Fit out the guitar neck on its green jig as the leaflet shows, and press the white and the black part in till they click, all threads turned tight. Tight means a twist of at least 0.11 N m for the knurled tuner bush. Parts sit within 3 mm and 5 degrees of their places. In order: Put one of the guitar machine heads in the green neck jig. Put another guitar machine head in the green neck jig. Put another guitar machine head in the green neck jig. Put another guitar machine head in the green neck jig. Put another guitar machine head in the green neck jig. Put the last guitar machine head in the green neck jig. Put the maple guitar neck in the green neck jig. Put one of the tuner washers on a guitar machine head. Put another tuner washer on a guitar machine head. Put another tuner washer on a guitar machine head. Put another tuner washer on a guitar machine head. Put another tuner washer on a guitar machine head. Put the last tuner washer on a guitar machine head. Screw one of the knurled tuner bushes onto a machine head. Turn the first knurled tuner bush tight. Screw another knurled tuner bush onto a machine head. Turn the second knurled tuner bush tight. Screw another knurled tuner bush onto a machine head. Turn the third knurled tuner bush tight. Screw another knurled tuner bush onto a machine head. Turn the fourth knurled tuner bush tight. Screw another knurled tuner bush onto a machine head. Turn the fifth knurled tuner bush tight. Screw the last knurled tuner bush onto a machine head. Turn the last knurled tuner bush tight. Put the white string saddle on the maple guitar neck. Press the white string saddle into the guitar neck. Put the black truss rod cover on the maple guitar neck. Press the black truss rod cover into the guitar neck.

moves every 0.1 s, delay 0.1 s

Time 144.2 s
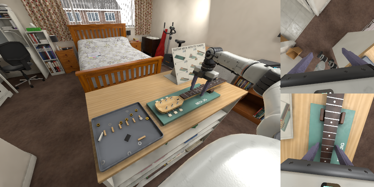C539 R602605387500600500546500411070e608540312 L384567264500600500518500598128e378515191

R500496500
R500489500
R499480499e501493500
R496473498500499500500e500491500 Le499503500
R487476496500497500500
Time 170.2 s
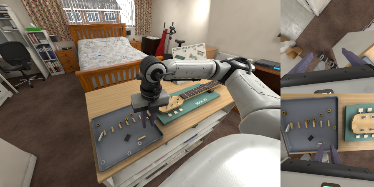C539 R507596310500600501595499531025e579538330 L384567264500600500518500598128e378516191

R481528470499493501500
R489525484499496501500e486510503
R496517494
R499508499
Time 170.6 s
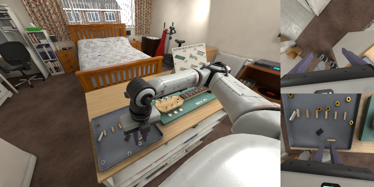C539 R501607301500600500592500538025e570543332 L384567264500600500518500598128e378516191

hold
hold
hold
R501503500
R501507500501500500500
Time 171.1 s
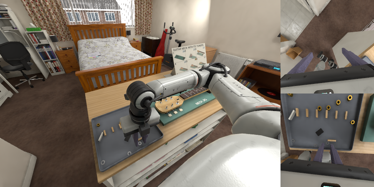C539 R502608301500600500593500538025e570543332 L384567264500600500518500598128e378516191

R501512501
R500515501
R499512502
R499506502500500500487
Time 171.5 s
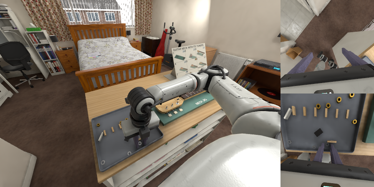C539 R502613302500600501593500538025e570546332 L384567264500600500518500598128e378516191

R499503501
R500502501
hold
hold
